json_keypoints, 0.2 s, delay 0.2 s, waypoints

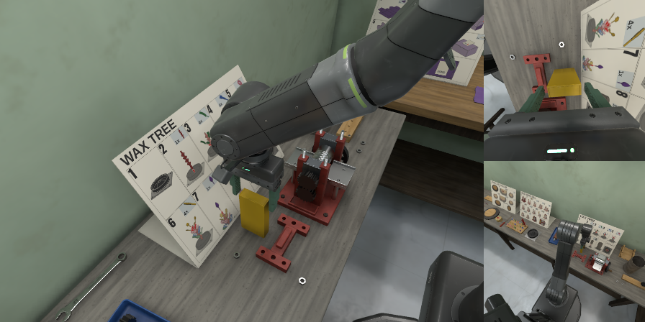R 545 9 124, 0 0 -100, 100 0 0, 80. Camera 326 355 626, 42 -59 -69, -84 -54 -5
{"arm": {"points": [545.2, 9.0, 244.5, 494.9, 8.5, 124.5, 595.2, 8.7, 124.4]}}

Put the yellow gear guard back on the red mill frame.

{"arm": {"points": [545.4, 9.4, 230.0, 494.9, 8.2, 110.2, 595.2, 10.0, 109.9]}}
